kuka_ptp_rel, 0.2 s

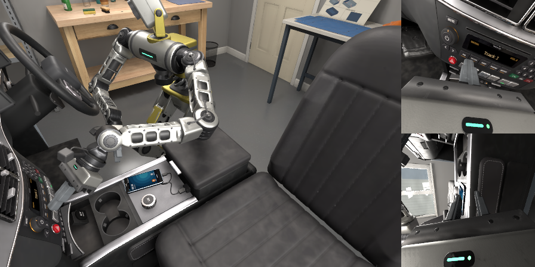R joints 40 17 -77 100 8 -27 -73, 429 151 91, 48 81 -33, 14 -44 -89, 30. L joints 65 49 -55 80 -133 49 28, 687 332 248, 85 -4 -53, -5 -100 0, 0. Torso joints 228. Base. Camera 685 804 751, -58 -50 -65, -66 75 2

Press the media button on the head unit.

R: PTP_REL {A1 0.04, A2 -0.03, A3 -0.03, A4 -0.11, A5 0.07, A6 0.06, A7 0.00}
L: PTP_REL {A1 -1.81, A2 3.10, A3 2.70, A4 0.50, A5 7.33, A6 -3.47, A7 -1.52}
L: GRIP(40.0)
